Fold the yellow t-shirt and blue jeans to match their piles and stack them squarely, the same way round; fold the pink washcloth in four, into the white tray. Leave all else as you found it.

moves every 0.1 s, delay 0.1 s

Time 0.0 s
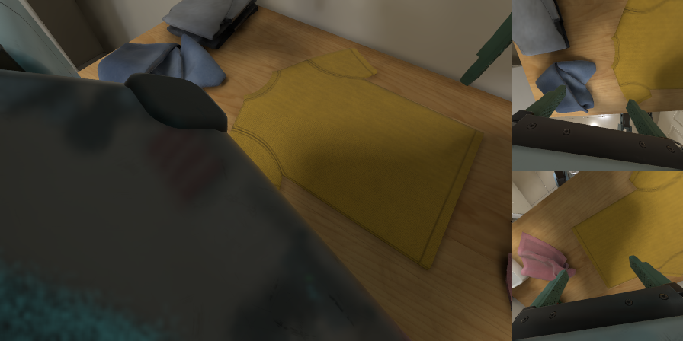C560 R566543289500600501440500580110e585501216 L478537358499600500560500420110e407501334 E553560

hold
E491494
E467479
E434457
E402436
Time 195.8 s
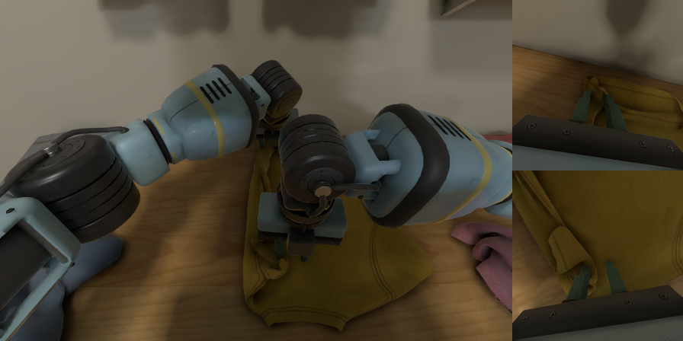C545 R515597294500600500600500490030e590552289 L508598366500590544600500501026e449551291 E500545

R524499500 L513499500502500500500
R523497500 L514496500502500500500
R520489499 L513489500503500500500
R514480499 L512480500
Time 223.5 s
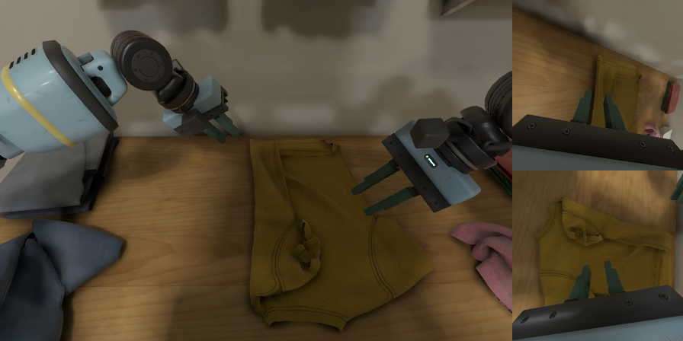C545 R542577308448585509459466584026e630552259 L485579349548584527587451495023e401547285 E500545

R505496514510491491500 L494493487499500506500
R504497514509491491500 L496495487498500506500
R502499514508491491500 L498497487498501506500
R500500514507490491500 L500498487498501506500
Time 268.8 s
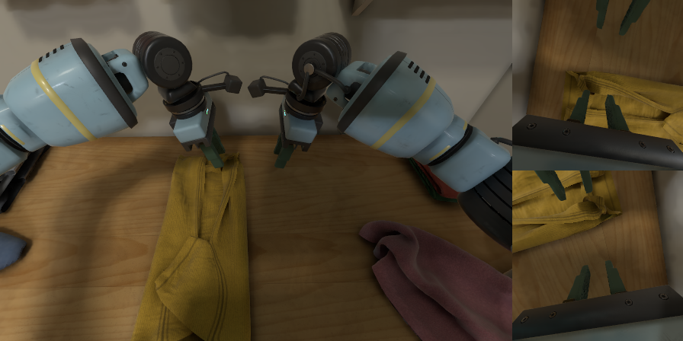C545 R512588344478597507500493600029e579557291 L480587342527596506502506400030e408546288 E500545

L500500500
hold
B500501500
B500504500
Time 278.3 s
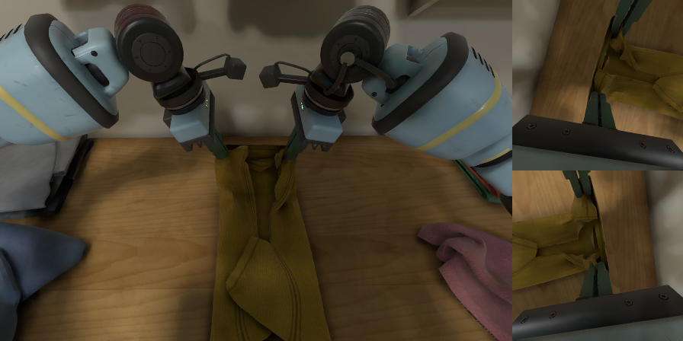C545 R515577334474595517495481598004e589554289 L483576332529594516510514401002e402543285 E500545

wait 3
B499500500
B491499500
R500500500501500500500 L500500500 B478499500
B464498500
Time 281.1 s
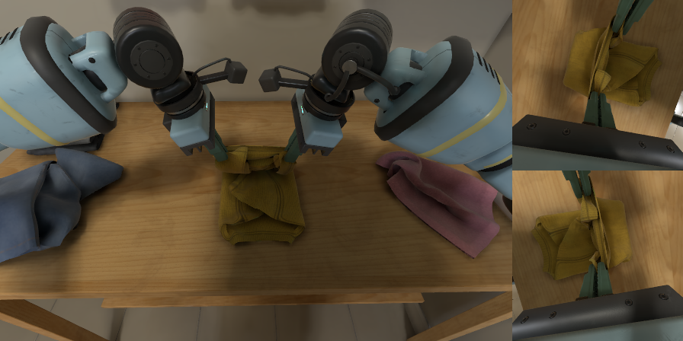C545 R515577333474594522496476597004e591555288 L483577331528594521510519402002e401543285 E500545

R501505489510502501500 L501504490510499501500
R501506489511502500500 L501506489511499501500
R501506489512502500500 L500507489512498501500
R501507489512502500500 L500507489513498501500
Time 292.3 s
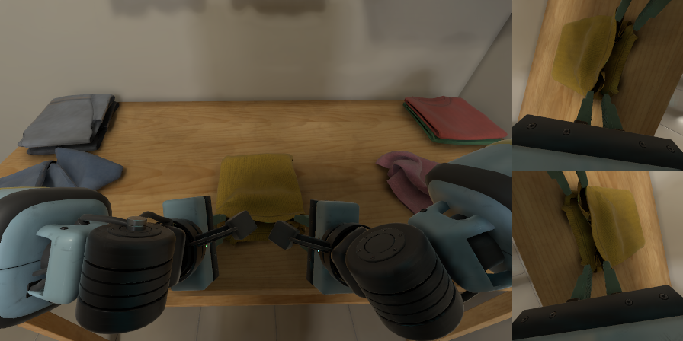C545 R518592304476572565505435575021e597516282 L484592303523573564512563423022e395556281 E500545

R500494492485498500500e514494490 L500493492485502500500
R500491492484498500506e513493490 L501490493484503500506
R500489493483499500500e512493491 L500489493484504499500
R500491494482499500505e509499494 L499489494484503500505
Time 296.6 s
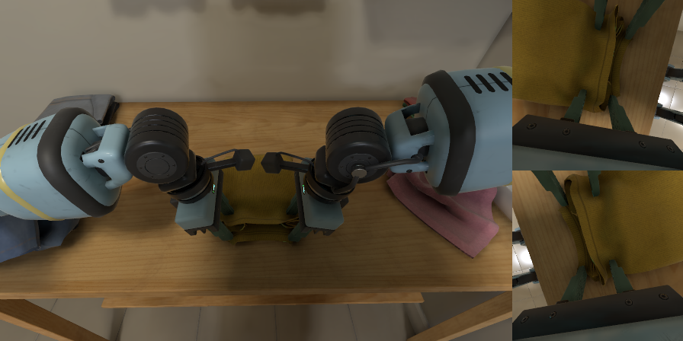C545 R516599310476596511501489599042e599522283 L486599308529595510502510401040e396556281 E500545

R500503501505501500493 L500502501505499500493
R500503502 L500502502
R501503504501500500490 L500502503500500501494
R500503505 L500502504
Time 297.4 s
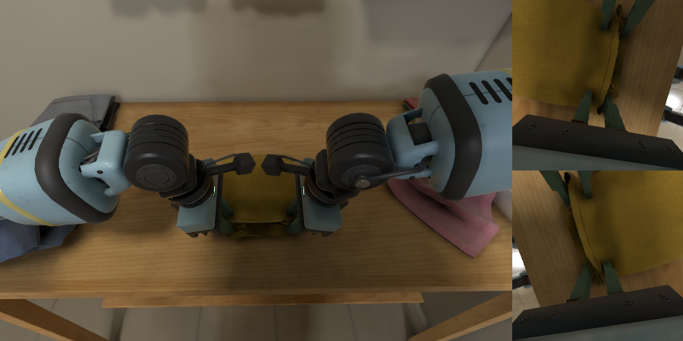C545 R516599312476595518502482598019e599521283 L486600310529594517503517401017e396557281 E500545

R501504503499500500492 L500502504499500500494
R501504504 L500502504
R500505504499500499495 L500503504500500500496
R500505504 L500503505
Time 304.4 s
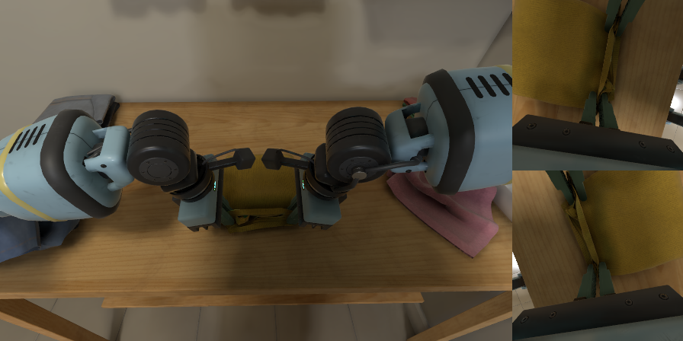C545 R516598314475595518502482598007e599520283 L486599312529594517503517401007e396556281 E500545

R500490502 L501487502500500500495
R500487503 L500485503
R500485503 L500484503
R500484503 L500483504
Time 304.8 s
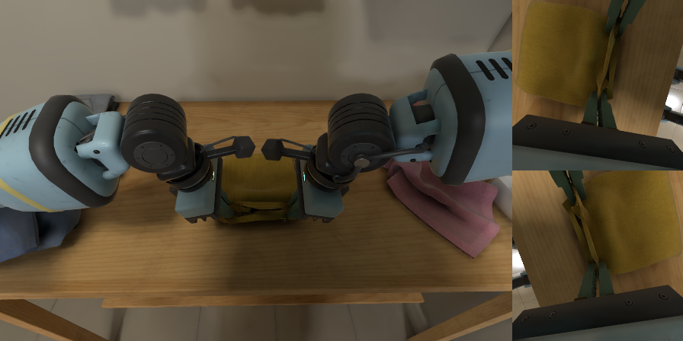C545 R516594315476595517502483598007e599518282 L486594313529594517503516401004e397554282 E500545

R500482504 L500482504
R500481506499499500500 L500482505499500500500
R500481507 L501481507498501500500
R500482508499500500500e497492498 L500481509e504487503
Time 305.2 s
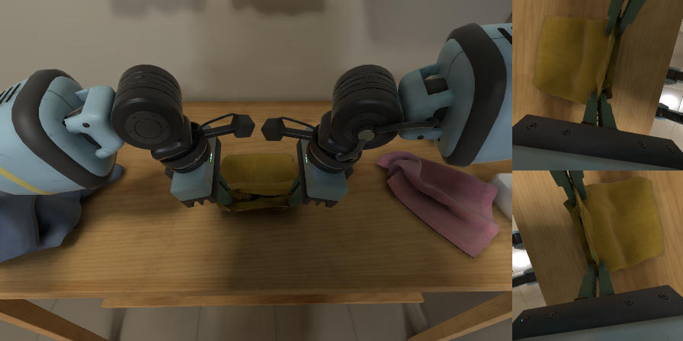C545 R516586317476596517502483599007e599516281 L486586315529594516503516401004e398550283 E500545

R500483510498500500500e496492499 L500482510499500500500e505487503
R500483510 L500484511499500500500e505490503
R500484510499500500500 L500485511
R500487509 L500487510499500500500
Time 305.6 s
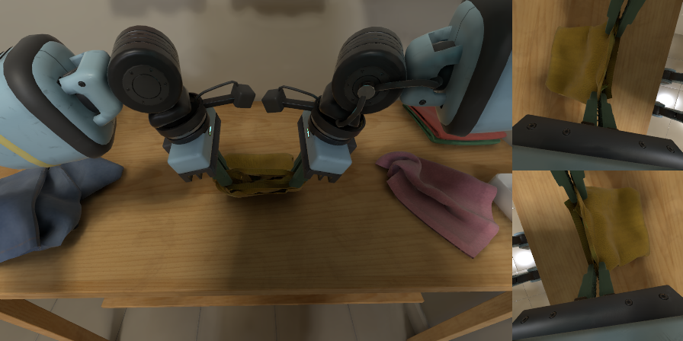C545 R516579321476596515501485599007e598513281 L486578319529595514502514401004e400545284 E500545

R500489508 L500489508
R500493505 L500494504
R500498502500500500500
R500500500
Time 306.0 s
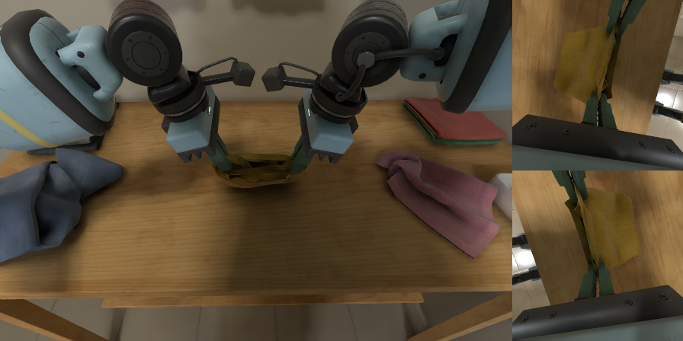C545 R516574324476596514501486599007e597512281 L486574323529595513502513401004e402543285 E500545

hold
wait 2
R500500501
hold
hold
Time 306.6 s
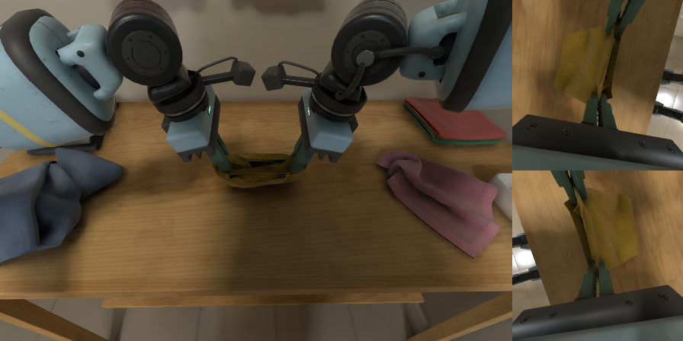C545 R516574324476596514501486599007e597512281 L486574323529595513502513401004e402543285 E500545

hold
hold
L500500501
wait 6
R500496504 L500496503
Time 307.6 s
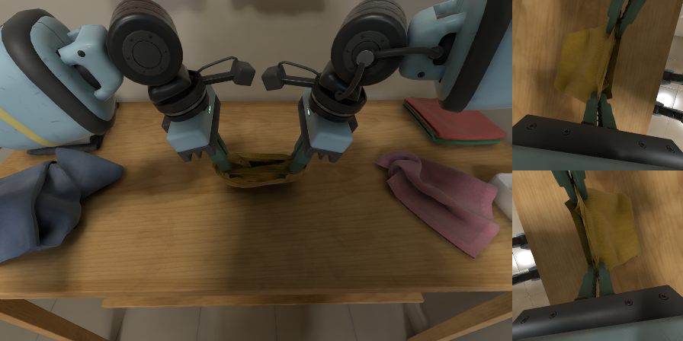C545 R516574324476596514501486599007e597512281 L486574323529595513502513401004e402543285 E500545

R500491507501500500500 L500491507501500500500
R500489508 L500488509502500500500
R500488509502500500500 L500487510502500500500
R500487510502500500500 L500486511502500500500
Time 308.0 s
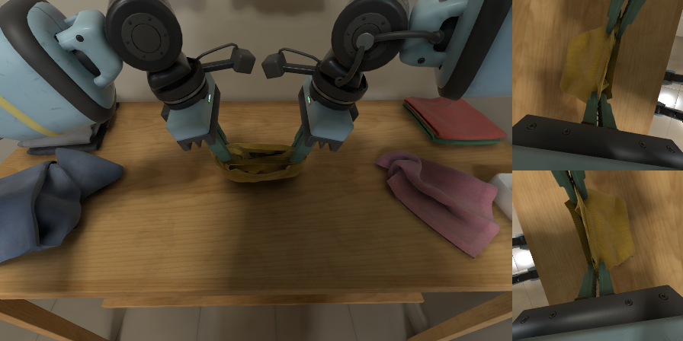C545 R516570327476596515501485599007e596511281 L486570326529595515502515401004e403541286 E500545

R500485511502500500500 L501485511502500500500
R500485512502500500500 L501484511502499500500
R501485512503501500500 L500484512502499500500
R501484513503501500500 L500484512503500500500
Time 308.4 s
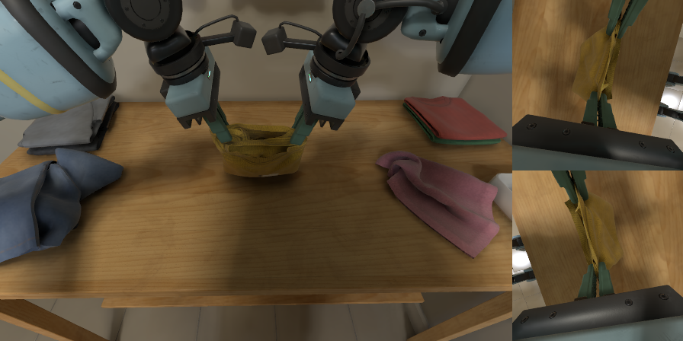C545 R516564332476595518502482598007e594510281 L486563331529594517503517402004e406537287 E500545

R501483513503500500500 L501483512503499499500
R502482514504499499500e494491498 L502481513503498498500
R503480514505498498500 L504480514503497498500
R505479515505497498500 L506479513504497498500e508485501
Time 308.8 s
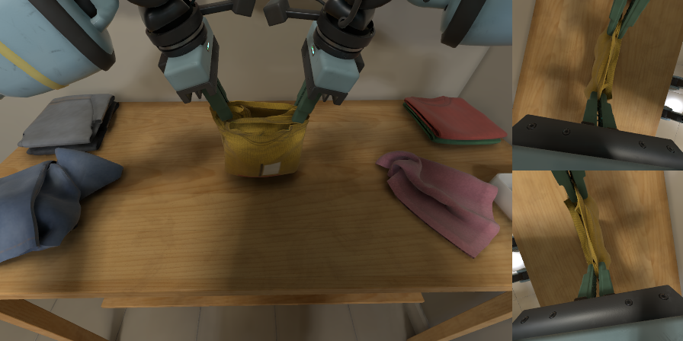C545 R517556338477594523501477597007e592507281 L487555336530593522505521402004e408534287 E500545

R508479515505497498500 L508480513504497498500
R509480515505498498500 L509480513504496497500
R510482515506498498500 L510482513503496497500
R511485515506498498500 L511485511504496497500
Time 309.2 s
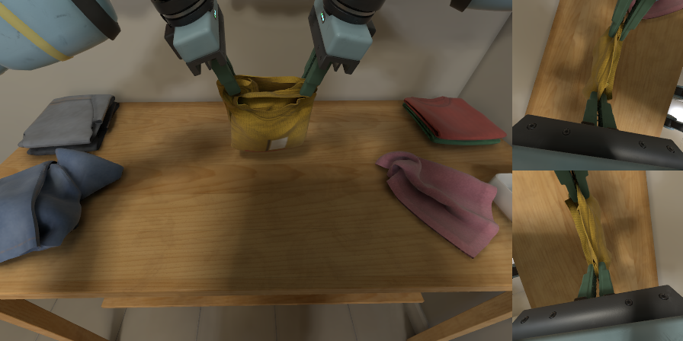C545 R520547345479593529496470595007e590504280 L490547342532591528511526404004e413529288 E500545

R512489515505497498500 L513489509504496497500
R513492514505496497500 L513492508504495496500
R514495513504495496500 L514494507503494495500
R515496512504495495500 L516496506503494494500
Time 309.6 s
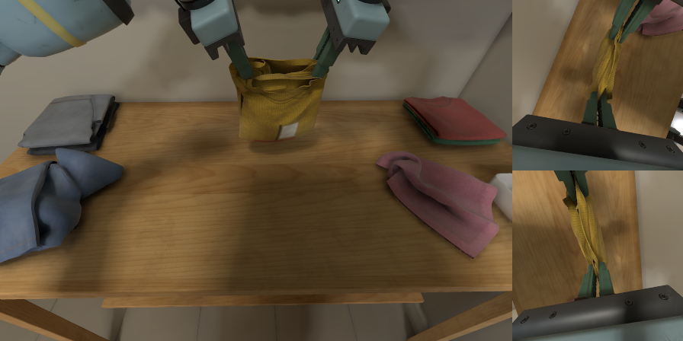C545 R526543351480592535490463592007e591504279 L496542346534587535519530407004e417526289 E500545

R517497512504495495500 L518497505503494494500
R519497512504495495500 L520497505504494495500
R520497512504495495500 L521497505504494495500
R520497511504495495500 L522497505503495495500
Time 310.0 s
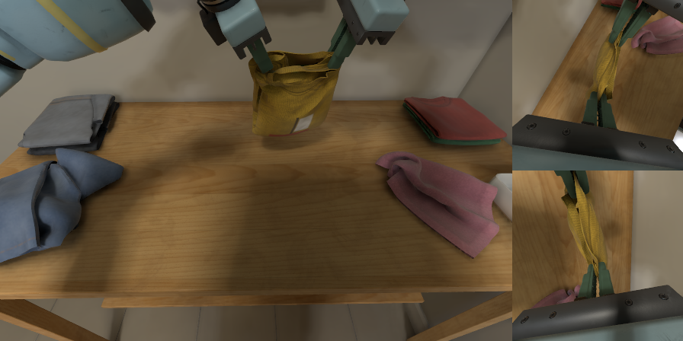C545 R533541356484591539480459589007e592504279 L504541349538582543530533410004e421527290 E500545

R520498510504495495500 L522498504503495495500
R521498510503495496500 L523498503503494495500
R522498509503495496500 L524498503503494495500e515498501
R522498508503495496500e508499495 L525499503503495495500e516497501
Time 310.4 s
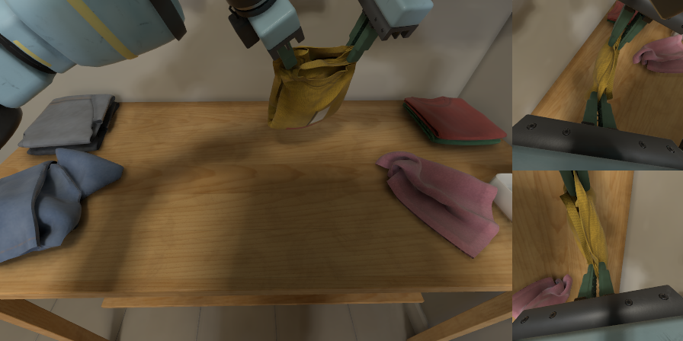C545 R542540361487590542471456585007e595505278 L514540351540577549540534415004e427527291 E500545

R522499508504496496500 L524499502503495495500e516499501
R521498508503496496500 L523498501502496496500e516500500
R520499507503496496500 L522499501502496496500e516499500
R519499506503497497500 L521499501502496496500
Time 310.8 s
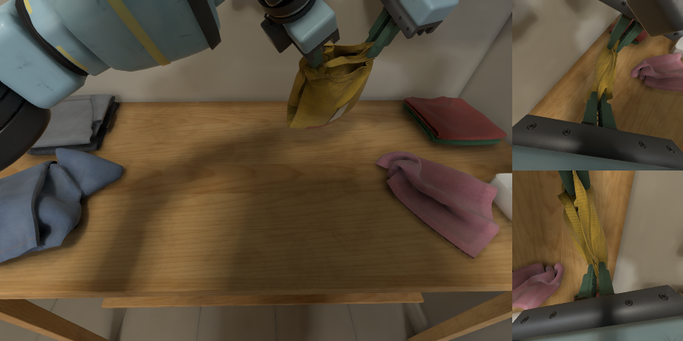C545 R552540364490589545462455581007e599506277 L525539352541573555548534419004e435526291 E500545

R518500505502497497500 L520500501502496497500
R516499504502497497500 L519499500502496497500
R515500504502497498500 L516500500502497497500
R509500502 L509500500
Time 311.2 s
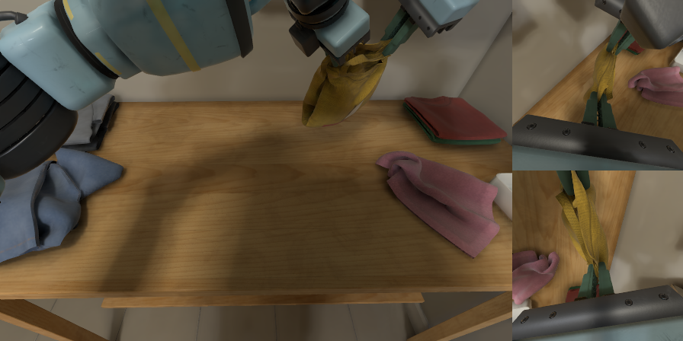C545 R560539366492587548457454577007e602507276 L533539352542569559554534423004e442526291 E500545

L503500500
hold
hold
hold
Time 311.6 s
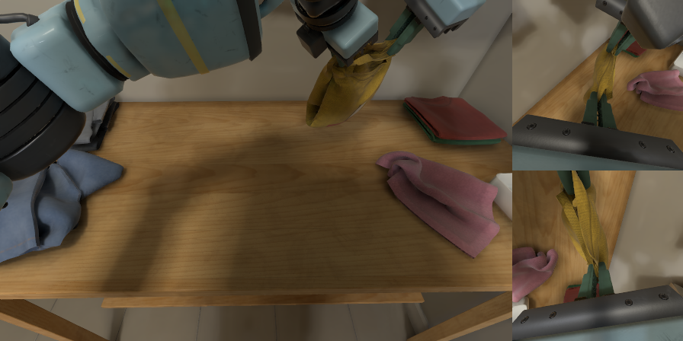C545 R561539367491587548456453577007e603507275 L535539352542568560555534423004e444526291 E500545

hold
hold
hold
hold
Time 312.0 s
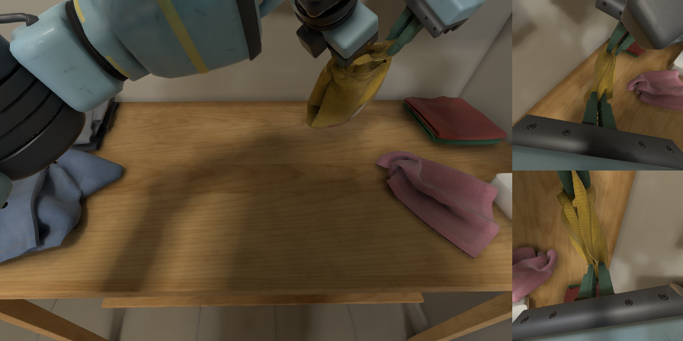C545 R561539367491587548456453577007e603507275 L535539352542568560554534423004e444526291 E500545

hold
hold
hold
hold
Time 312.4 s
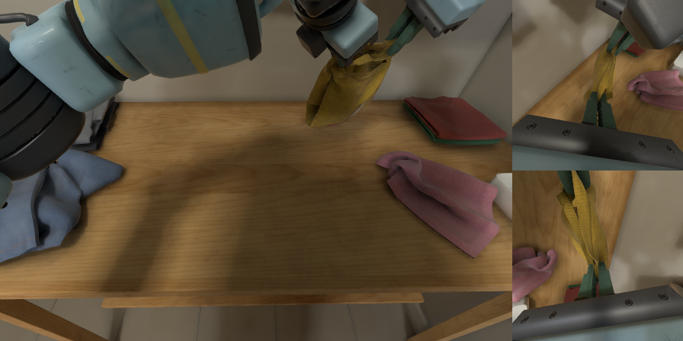C545 R561539367491587548456453577007e603507275 L535539352542568560554534423004e444526291 E500545

hold
hold
hold
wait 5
B505499494
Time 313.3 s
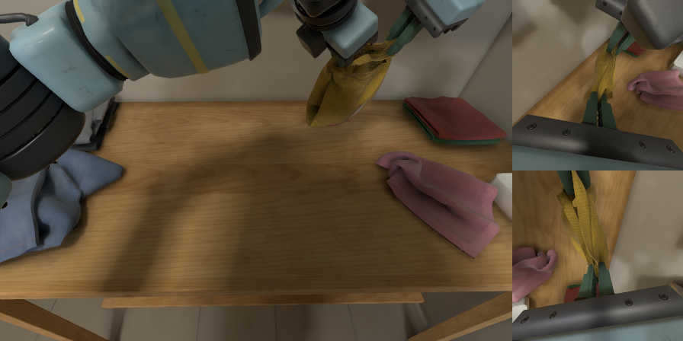C545 R561539367491587548456453577007e603507275 L535539352542568560554534423004e444526291 E500545

B517495480
B531490462
B542486449
R503503504 B546485444
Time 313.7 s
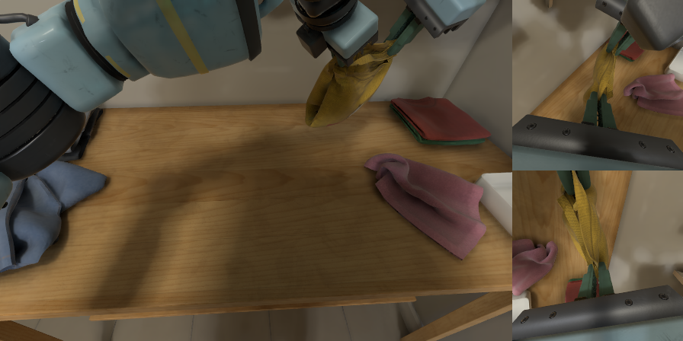C545 R561539367492587549456453576007e604507276 L535538352542568560555534423004e445526292 E500545

R501500501 B542486449
B531490462
B515495481
hold
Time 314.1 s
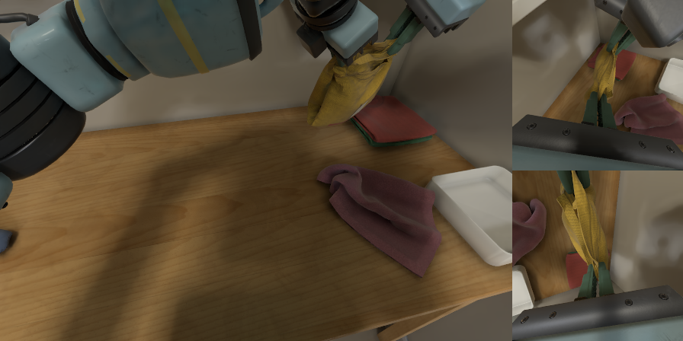C545 R561540367491587548456453577007e603507274 L535539352542569559555533423004e444526290 E500545

B498500500
B500500499
B503500497
B504499496
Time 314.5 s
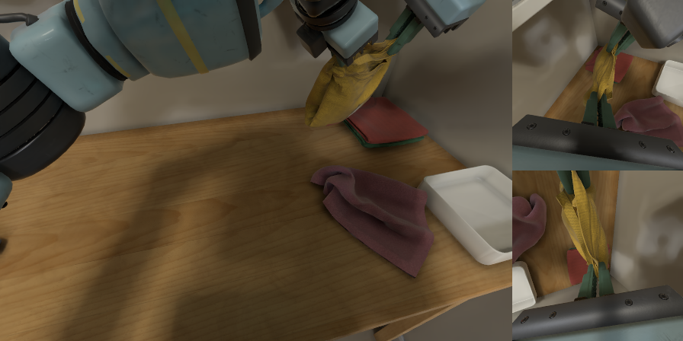C545 R561539367491587548456453576007e603507276 L535539352542568560555534423004e444526292 E500545

B505498494
B506498493
B506498492
B507498492
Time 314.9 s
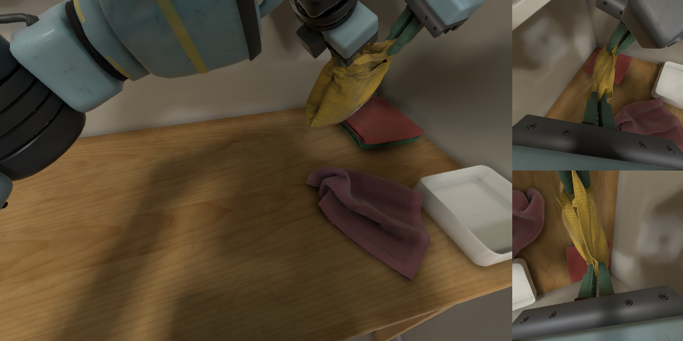C545 R561539367491587548456453577007e603507275 L535539352542568560555534423004e444526291 E500545

B508498491
B508498490
B508498490
B509498489
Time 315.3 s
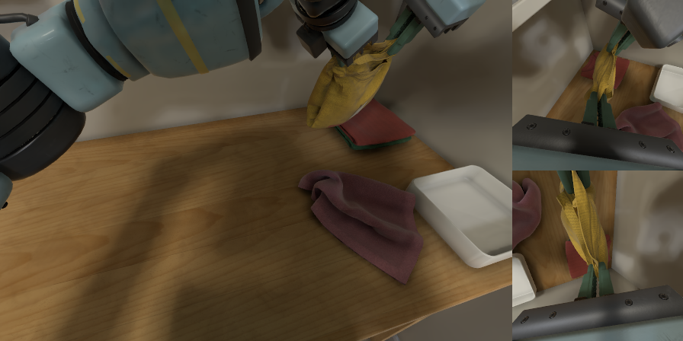C545 R561539367491587548456453577007e603507275 L535539352542568560555534423004e444526291 E500545

B510497488
B510497488
B510497488
B510497488
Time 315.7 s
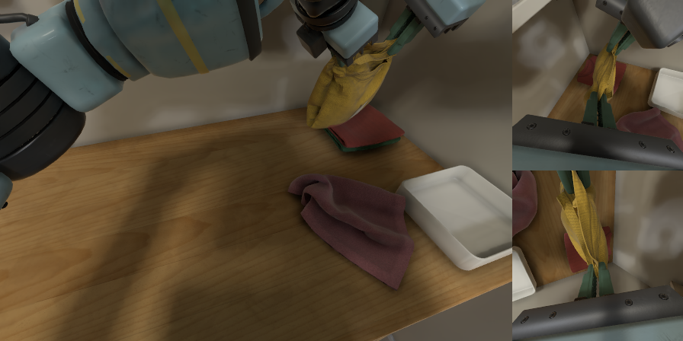C545 R561539367491587548456453577007e603507275 L535539352542568560555534423004e444526291 E500545

B510497487
B510497487
B510497488
B510497488
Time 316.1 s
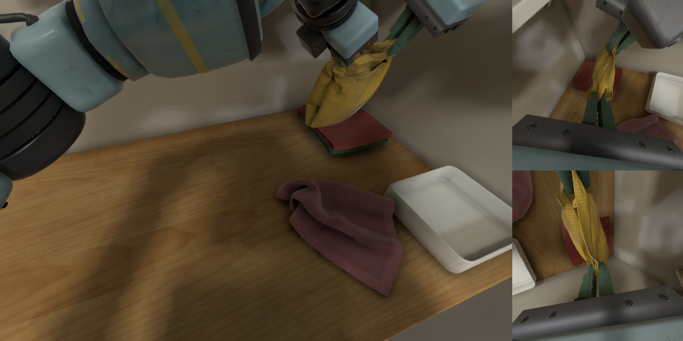C545 R561539367491587548456453577007e603507275 L535539352542568560555534423004e444526291 E500545

B510497488
B510497488
B509497489
B508498490
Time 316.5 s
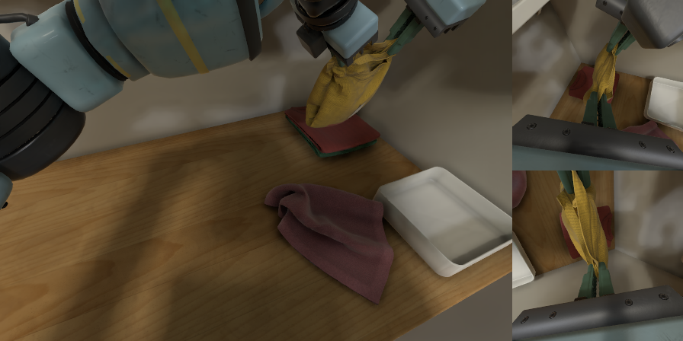C545 R561539367491587548456453576007e603507275 L535539352542568560555534423004e444526291 E500545

B508498490
B508498490
B507498491
B506498493
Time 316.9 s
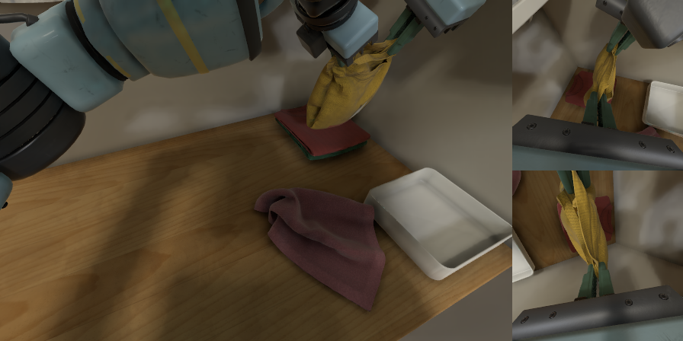C545 R561539367491587548456453576007e603507275 L535539352542568560555534423004e444526291 E500545

B505498494
B505499494
B504499495
B503499496
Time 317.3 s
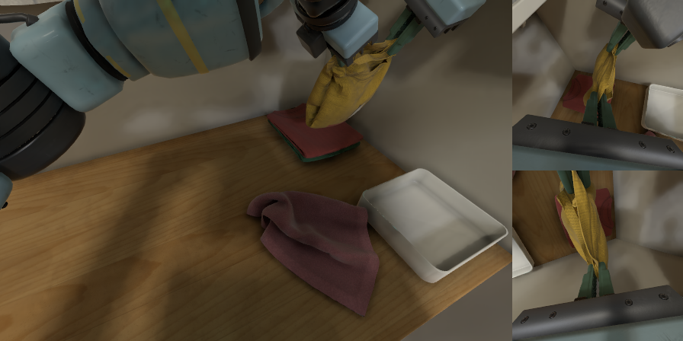C545 R561539367491587548456453576007e603507275 L535539352542568560555534423004e444526291 E500545

B502499497
hold
hold
hold
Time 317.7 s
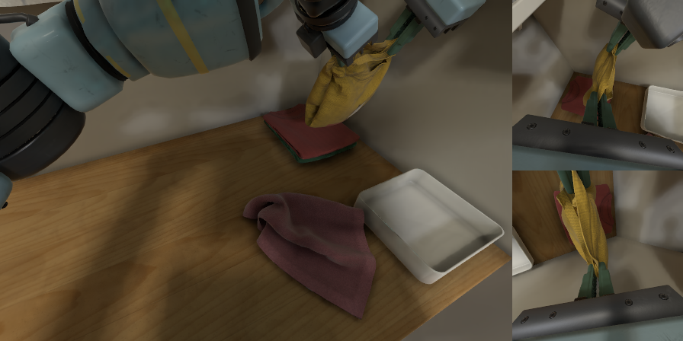C545 R561539367491587548456453576007e603507275 L535539352542568560555534423004e444526291 E500545

hold
hold
hold
hold
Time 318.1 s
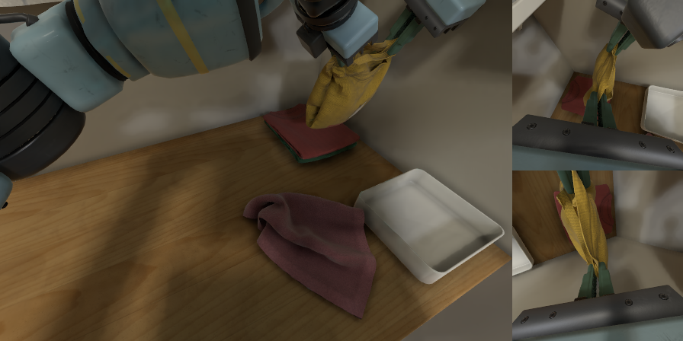C545 R561539367491587548456453576007e603507275 L535539352542568560555534423004e444526291 E500545

hold
hold
hold
hold
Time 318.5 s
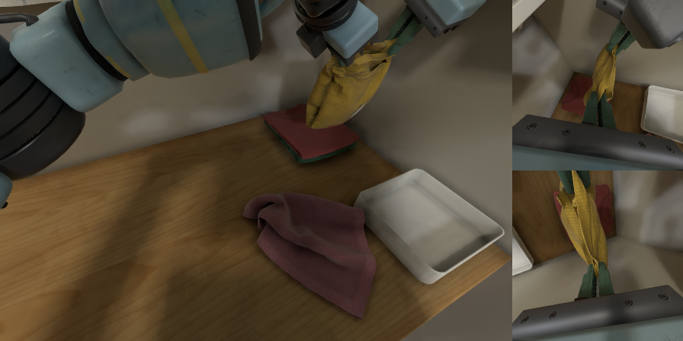C545 R561539367491587548456453576007e603507275 L535539352542568560555534423004e444526291 E500545

hold
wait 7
R502500499 L502500499 B501502500
R506500498 L506500498 B501505500
R508500498 L508500498 B502508500
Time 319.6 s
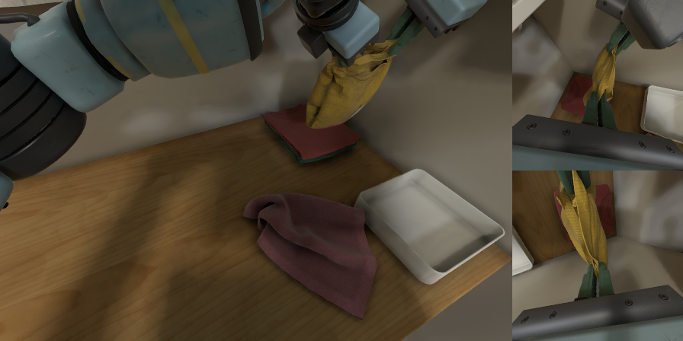C545 R562539367491587548456453576007e603507275 L536539352542568560555534423004e444526291 E500545

R510499498 L509500497 B503511500
R511499497 L511500497 B503512500
R512500497 L512500497 B503513500
R513500497 L513499496 B504513500
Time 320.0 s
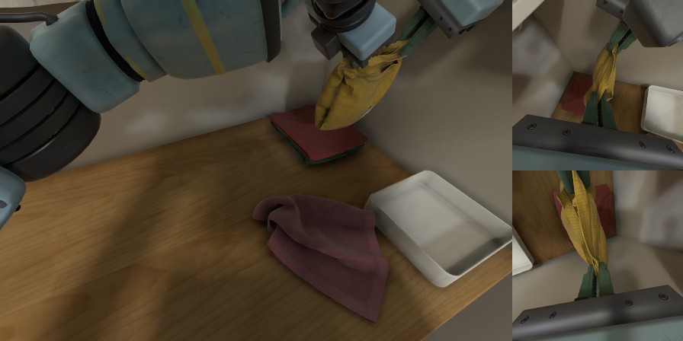C545 R566539365491587548456453576007e607508273 L540539350542568560555534423004e449526290 E500545

R511500497 L511499497 B504512500
R509500498 L509501498 B503510500
R507500498 L507500498 B502507500
R505499498 L505499498 B501504500
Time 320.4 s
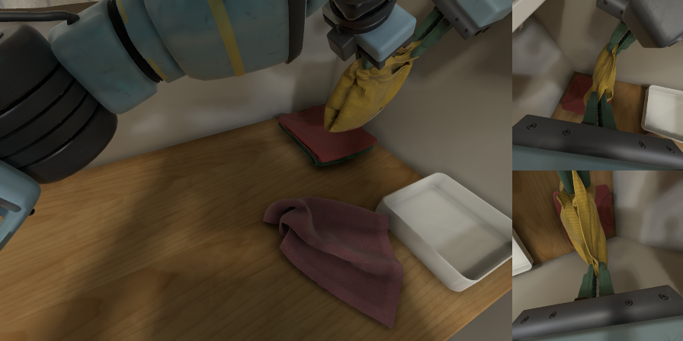C545 R571539364491587548456453577007e610509271 L545539349542568560555534423004e453525289 E500545

hold
hold
hold
hold
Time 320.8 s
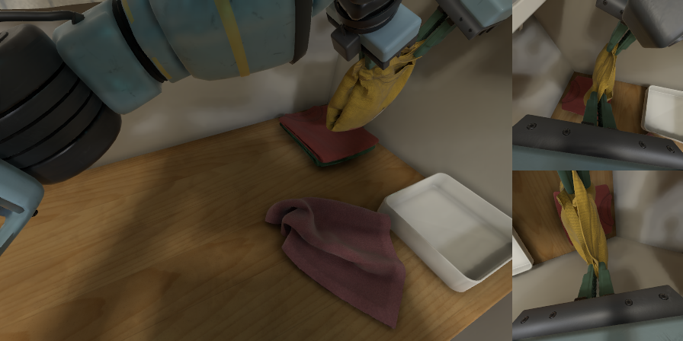C545 R572539364491587548456453576007e610509271 L545539349542568560555534423004e454525289 E500545

hold
L500500500
hold
hold
